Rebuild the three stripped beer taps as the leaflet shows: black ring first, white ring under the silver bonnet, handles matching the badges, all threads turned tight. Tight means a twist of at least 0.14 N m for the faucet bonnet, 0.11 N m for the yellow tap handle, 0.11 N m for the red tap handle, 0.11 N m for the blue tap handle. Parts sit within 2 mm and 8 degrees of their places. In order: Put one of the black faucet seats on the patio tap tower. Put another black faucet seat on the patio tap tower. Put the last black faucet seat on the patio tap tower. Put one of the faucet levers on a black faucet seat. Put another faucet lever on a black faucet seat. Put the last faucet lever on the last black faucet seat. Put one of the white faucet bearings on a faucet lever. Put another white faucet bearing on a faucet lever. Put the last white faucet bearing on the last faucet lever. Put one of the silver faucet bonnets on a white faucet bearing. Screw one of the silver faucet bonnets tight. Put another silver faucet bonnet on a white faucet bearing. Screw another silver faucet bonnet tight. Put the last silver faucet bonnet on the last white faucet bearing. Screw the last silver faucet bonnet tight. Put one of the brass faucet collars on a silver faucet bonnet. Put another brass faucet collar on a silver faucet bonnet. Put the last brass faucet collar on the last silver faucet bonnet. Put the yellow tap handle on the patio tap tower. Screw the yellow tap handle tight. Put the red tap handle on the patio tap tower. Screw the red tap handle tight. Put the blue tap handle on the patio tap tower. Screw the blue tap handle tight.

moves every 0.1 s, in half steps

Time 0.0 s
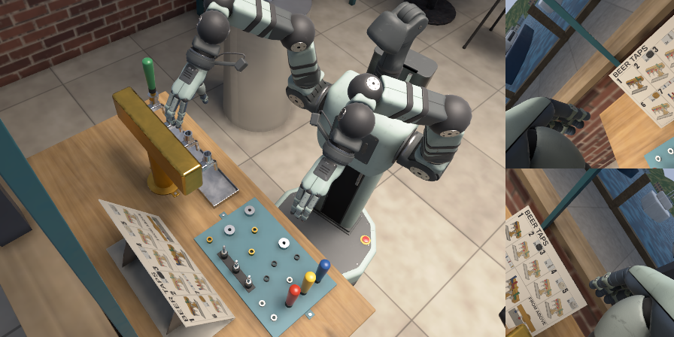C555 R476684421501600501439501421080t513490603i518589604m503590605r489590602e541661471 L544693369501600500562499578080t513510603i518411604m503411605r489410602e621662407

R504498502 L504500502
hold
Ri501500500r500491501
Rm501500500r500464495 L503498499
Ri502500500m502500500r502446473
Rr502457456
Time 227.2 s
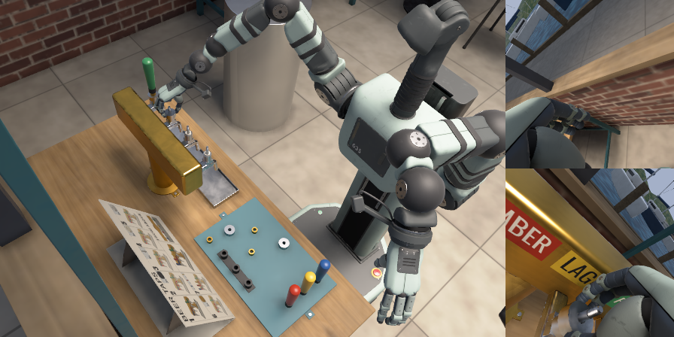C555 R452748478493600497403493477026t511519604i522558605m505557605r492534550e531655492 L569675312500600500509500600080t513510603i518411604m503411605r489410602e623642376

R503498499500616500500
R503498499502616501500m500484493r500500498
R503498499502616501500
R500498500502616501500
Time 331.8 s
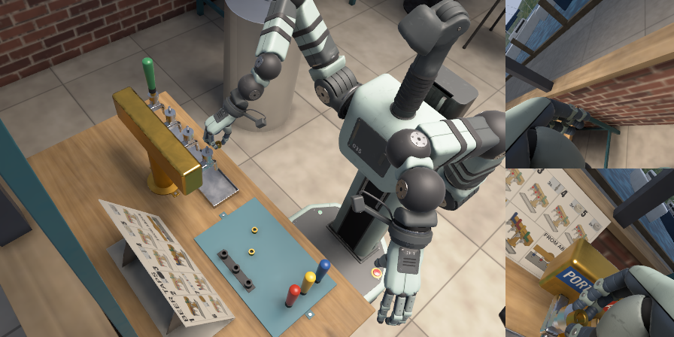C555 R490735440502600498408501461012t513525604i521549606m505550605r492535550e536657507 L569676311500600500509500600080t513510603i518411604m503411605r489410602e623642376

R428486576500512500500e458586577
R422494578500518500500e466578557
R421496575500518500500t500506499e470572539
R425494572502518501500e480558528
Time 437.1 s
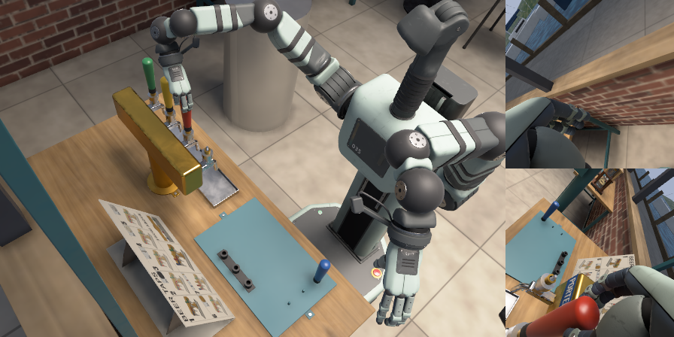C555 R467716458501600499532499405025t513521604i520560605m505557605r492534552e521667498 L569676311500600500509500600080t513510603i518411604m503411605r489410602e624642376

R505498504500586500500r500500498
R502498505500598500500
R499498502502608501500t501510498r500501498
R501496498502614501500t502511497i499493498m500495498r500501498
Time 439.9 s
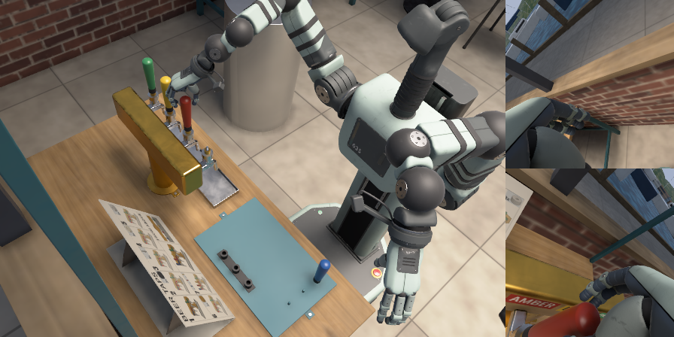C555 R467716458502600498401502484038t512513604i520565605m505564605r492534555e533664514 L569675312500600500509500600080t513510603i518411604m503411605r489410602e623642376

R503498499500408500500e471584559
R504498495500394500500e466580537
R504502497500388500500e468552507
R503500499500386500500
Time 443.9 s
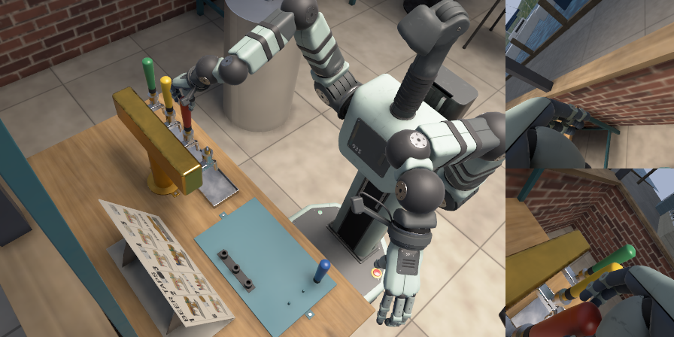C555 R467717458502600499421502561038t512514604i520565605m505564605r492534552e541647478 L569676311500600500509500600080t513510603i518411604m503411605r489410602e624642376

R504498502498440499500r500500503
R501500498498452499500
R499502497500456500500r500500501e496512558
R501500498500458500500e465542585
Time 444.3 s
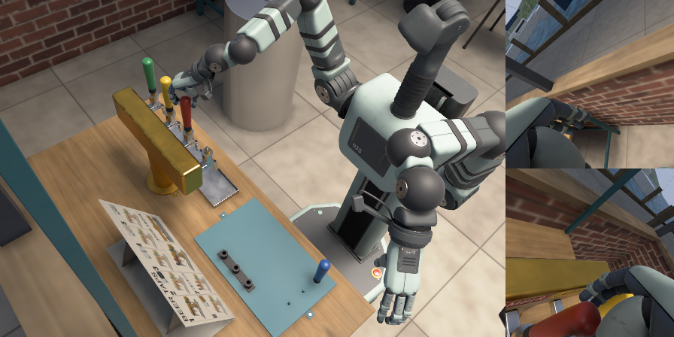C555 R467717458502600498403502524038t512514604i520564605m505564605r492534555e543647493 L569676311500600500509500600080t513510603i518411604m503411605r489410602e623642376

R502496501500452500500e443572608
R502496505500438500500e440594611
R502498505500428500500e452598594
R504500502500418500500e464594574
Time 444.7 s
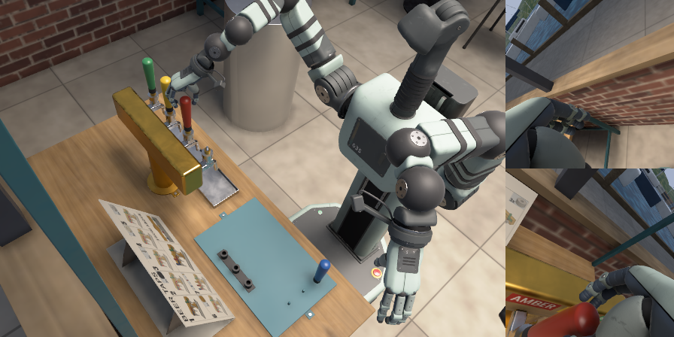C555 R467716459502600498402501480038t512514604i520564605m505564605r492534555e532665516 L569675312500600500509500600080t513510603i518411604m503411605r489410602e624642376

R504500497500402500500e472582553
R504498495502392501500e470568525
R504500497502386501500
R503502499500386500500
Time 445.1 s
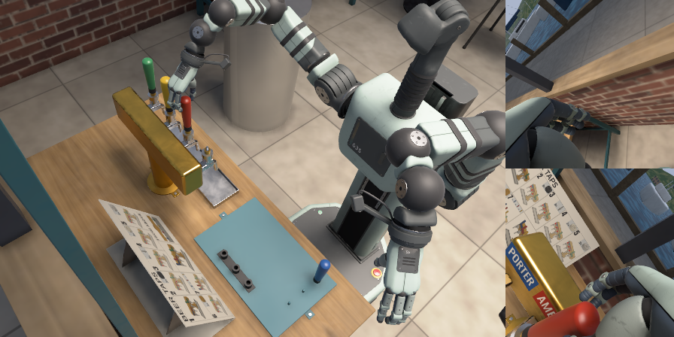C555 R467716458502600499436500423038t512514604i520564605m505564605r492534555e527679522 L569675312500600500509500600080t513510603i518411604m503411605r489410602e624642375

R504498500499390502500
R507498499500394500500t500502500i500498500m500498500
R506498496500398500500t500506500i500494500m500495500
R503496495497406501500t500509500i500491500m500492500
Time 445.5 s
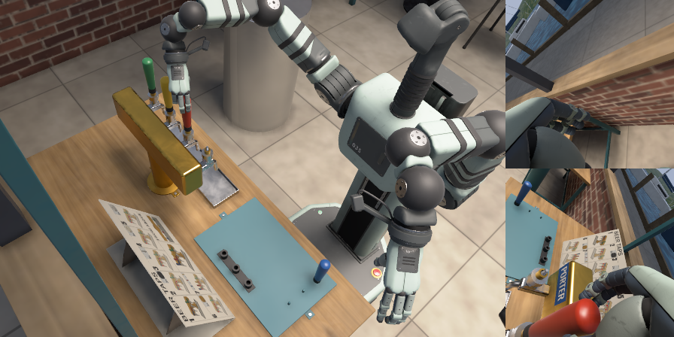C555 R467717459501600499522499402034t512516604i520562605m505562605r492534555e522668502 L569675312500600500509500600080t513510603i518411604m503411605r489410602e624642375

R505494498497440501500t500511500i500489500m500490500
R507496503500476500500t500501500i500499500m500495500
Rt501504499i499497499m500499500
R505498503t502515496i498493498m500496498r500500499
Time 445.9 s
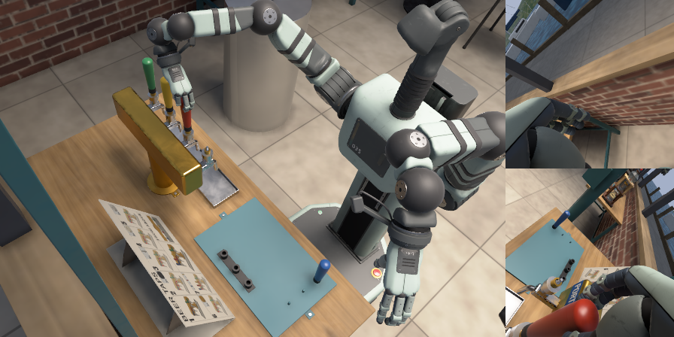C555 R467716459501600499548499412027t512518605i521558606m505556606r492534555e521666492 L569675312500600500509500600080t513510603i518411604m503411605r489410602e624642376

Rt503525492i498488496m500492496r500500497
Rt503527491i498486496m500489495
R504498497500502500500i498484495m500489495
R503498499500520500500r500500498
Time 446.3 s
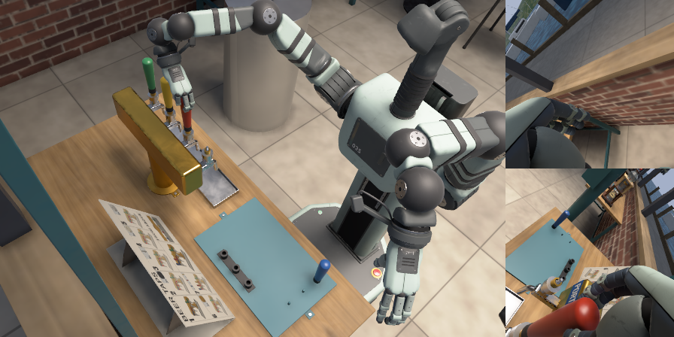C555 R467716459501600499547499412023t512521604i520558606m505556605r492534552e521666492 L569676311500600500509500600080t513510603i518411604m503411605r489410602e624642376

R504498502500546500500r500500498
R505500503500570500500r500500498
R505498503500588500500
R501498503500598500500t504526491i497486496r500501498
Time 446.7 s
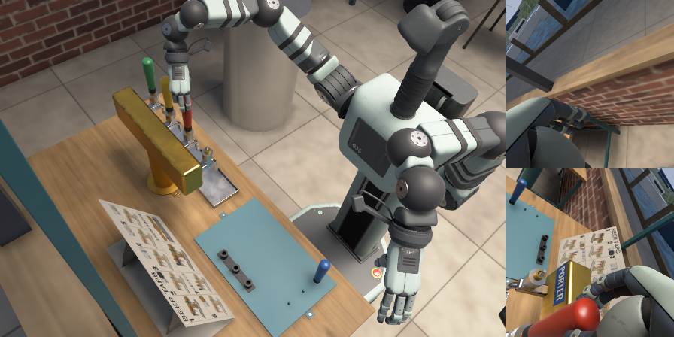C555 R468716459502600499500499400023t511520604i521557605m505556605r492534550e523673511 L569675312500600500509500600080t513510603i518411604m503411605r489410602e624642376

R499498502501608503500
R500498500502614501500
R501498498500616500500r500501498
R501498498499616502500
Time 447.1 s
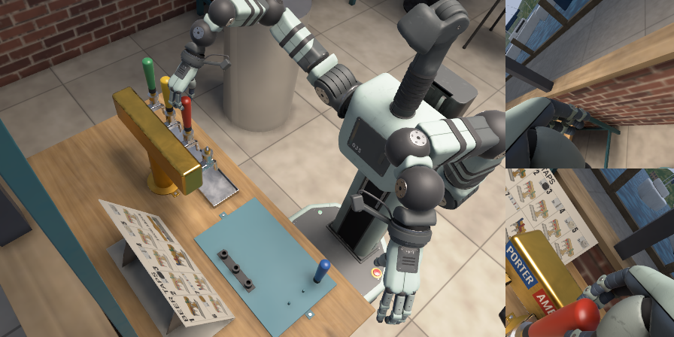C555 R467717459502600499426501433023t511520604i520557606m505556605r492535548e526680523 L569675312500600500509500600080t513510603i518411604m503411605r489410602e623642375

R503498499499616502500
R503498499500616500500e517402415
R503498499500616500500e533376376
R504498500500618500500e540386344
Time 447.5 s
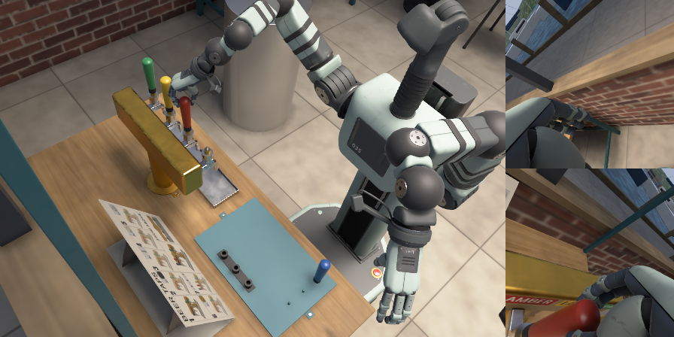C555 R467717459502600499401503513023t509521604i520557606m505557605r492536547e530661506 L569675312500600500509500600080t513510603i518411604m503411605r489410602e623642376

R504498502500618500500e536420320
R502498501500494500500t511526491m499488496r500501500e497504505
R503498499
hold
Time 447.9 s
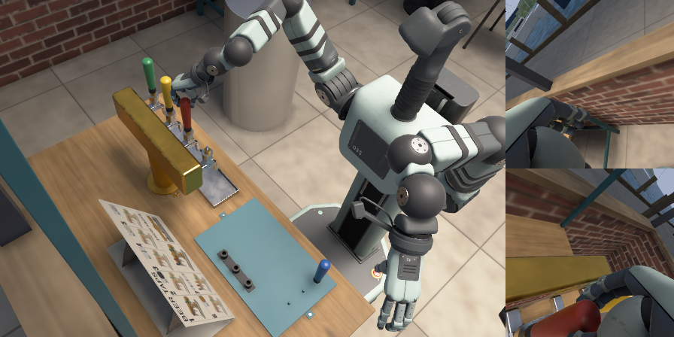C555 R468717458503600499406503533023t509520604i520557606m504556605r492536547e533656498 L569676310500600501509499600080t513510603i518411604m503411605r489410602e624642375

hold
hold
hold
hold
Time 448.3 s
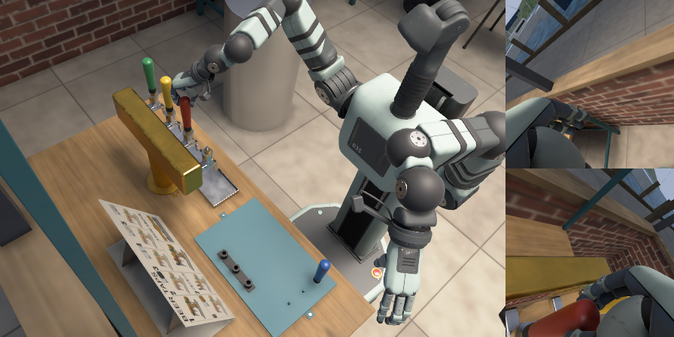C555 R467717459503600499405503532023t511520604i520557606m504556605r492536547e533656498 L569676311500600500509500600080t513510603i518411604m503411605r489410602e623642375

hold
R503498504499510502500e502492481
R502496501501520503500e509482464
R502496496501522503500e512480457
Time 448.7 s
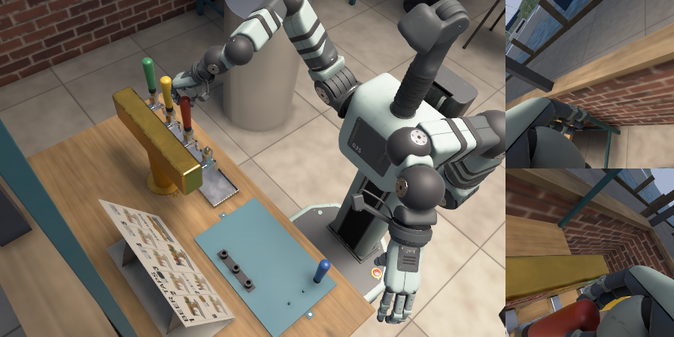C555 R467717459502600499408502538023t510521604i520557606m504556605r492536547e534654495 L569675312500600500509500600080t513510603i518411604m503411605r489410602e624642376

R504496497500520500500e511482459
R504496500500512500500t510526490i498485495
hold
Rt512526490
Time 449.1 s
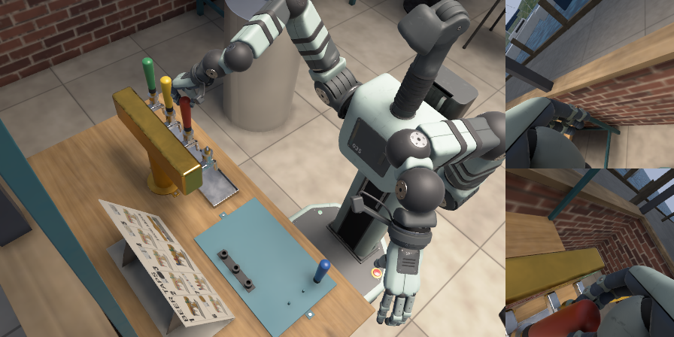C555 R467717459501600499411502546023t508521604i521556606m504556605r492536547e535651491 L569676311500600500509500600080t513510603i518411604m503411605r489410602e624642376

hold
R503496499500502500500
hold
R503496499500496500500
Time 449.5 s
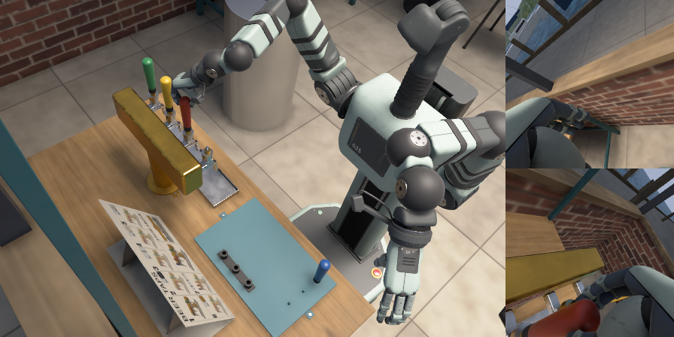C555 R467717459501600499411502546023t509521604i521557606m504556605r492536547e535651491 L569675312500600500509500600080t513510603i518411604m503411605r489410602e624642376

R503496499500482500500t512526491m500488495e509496513
R502496501500472500500
R504496502500468500500
R503498499500468500500
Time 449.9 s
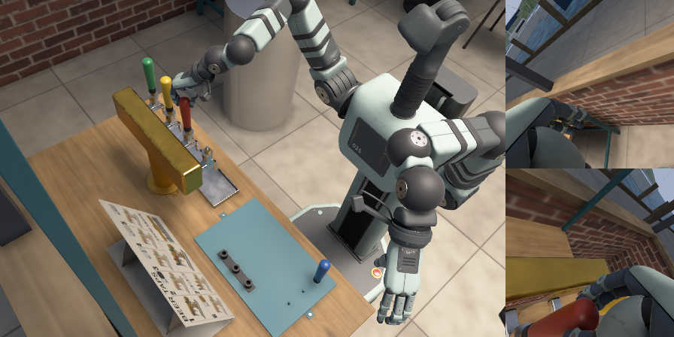C555 R467717459502600499404502528023t513520604i521557606m504555605r492536547e537652497 L569675312500600500509500600080t513510603i518411604m503411605r489410602e624642376

R503498499500470500500
R503496499500470500500m500491496
R503496499499468502500e487530545
R503496499499468502500t503527490e475544552
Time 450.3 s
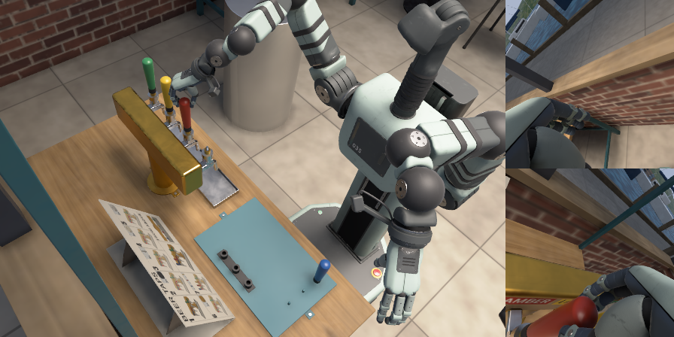C555 R467717459501600499400501505023t518520605i520558606m504554604r492536547e537655506 L569675312500600500509500600080t513510603i518411604m503411605r489410602e624642376

R502496501500468500500t501526491e475546548
R503496499500476500500t500514497i499491498m500496499
R505496498500488500500t499500500i500499500m500501500e491518514
Rt499499500i500501500
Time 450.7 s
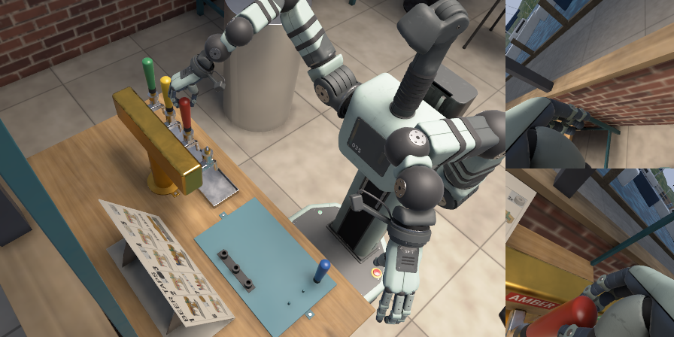C555 R467717459501600499401501487024t518519605i520559606m504554605r492536547e533663513 L569675312500600500509500600080t513510603i518411604m503411605r489410602e624642376

Rm500501500
Rt500500499i500501500m500501500
Rt500499500m500501500
R502496501t500496500i500504500m500506500
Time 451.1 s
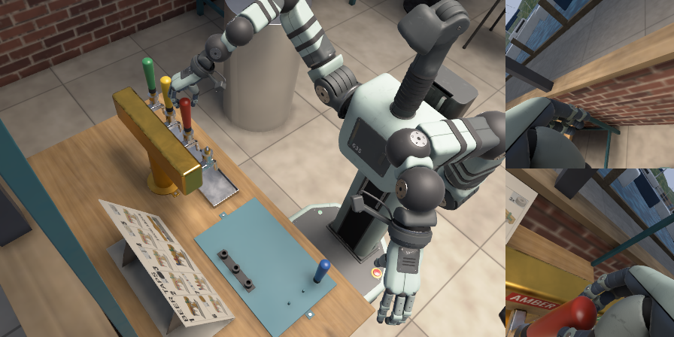C555 R467716459501600499401501487028t518518604i520560606m504556605r492536547e533663513 L569675312500600500509500600080t513510603i518411604m503411605r489410602e624642376

R503492499t497494500i500506499m500508500r500499504
R504484500t496496500i500504499m501507500r500497505
R504472500t496499500r500498506
R510454494500496500500r500499504e502492492
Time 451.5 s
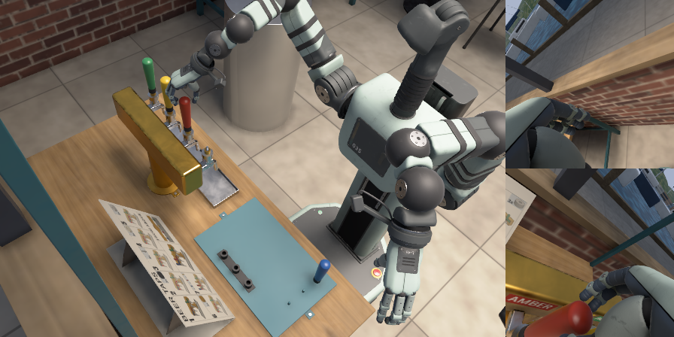C555 R467713459501600499401501487039t514513605i520565605m505564605r492534552e534662513 L569675312500600500509500600080t513510603i518411604m503411605r489410602e623642376

R521432484500492500500r500500503e504488487
R540444468500486500500t499498500i499503500m500504500r500500502e505488489
R563482448500478500500e502496496
R575518437500474500500i500502500e497504501
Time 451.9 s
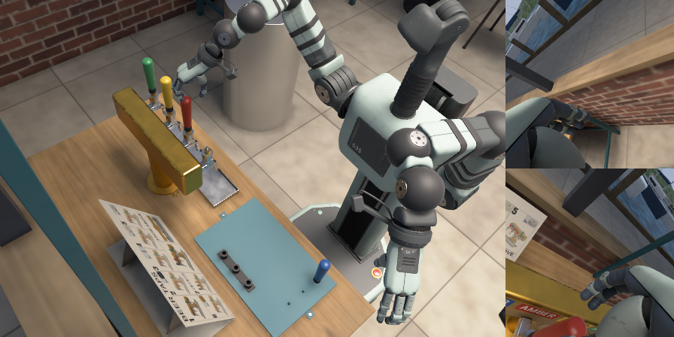C555 R475704451501600499403501476042t513512605i520567605m505567605r492534555e535660511 L569675312500600500509500600080t513510603i518411604m503411605r489410602e624642376

R575538437500474500500
R575544437500472500500
R575546437498472499500
R575546437498472499500
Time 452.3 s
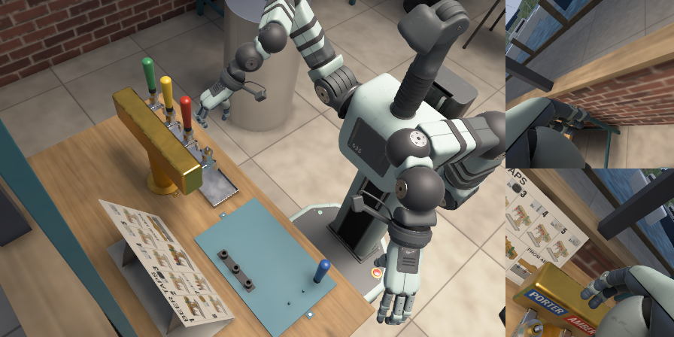C555 R491713437501600499410501457043t513512605i520567605m505568605r492534555e534660511 L569675312500600500509500600080t513510603i518411604m503411605r489410602e623642376

R575544437500472500500e476506473
R575544437500472500500e471504464
R575544437498474499500e472504457
R575544437498474499500e474502448
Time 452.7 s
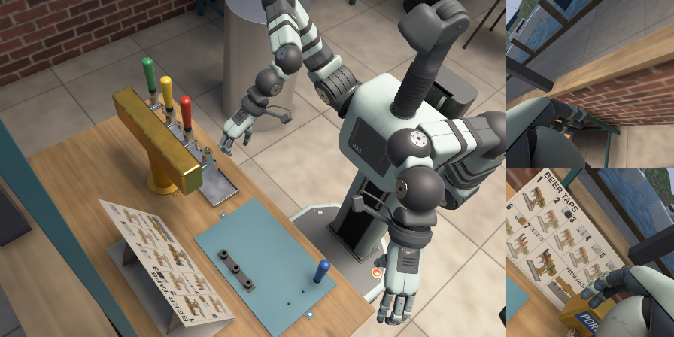C555 R507723423501600499421500439043t513512605i520567605m505568605r492534555e529661503 L569675312500600500509500600080t513510603i518411604m503411605r489410602e624642375

R574544438501472498500e481498439
R575544437500472500500
R577544437498472499500
R577544437498472499500
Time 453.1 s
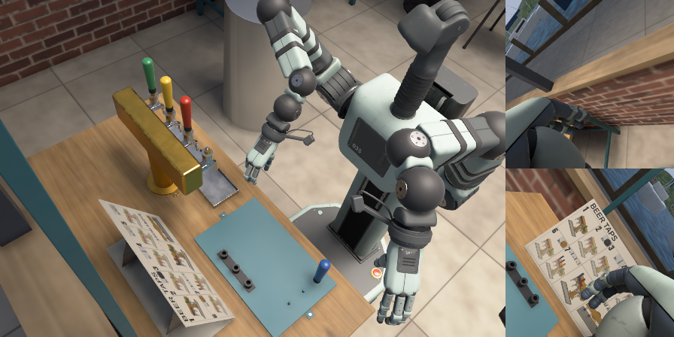C555 R524733409501600500435501424043t513512605i520567605m505568605r492534555e526659489 L569675312500600500509500600080t513510603i518411604m503411605r489410602e623642376

R574544438500474500500
R573544437500474500500
R573546437498472499500e497512410
R574546438498472499500e500520409
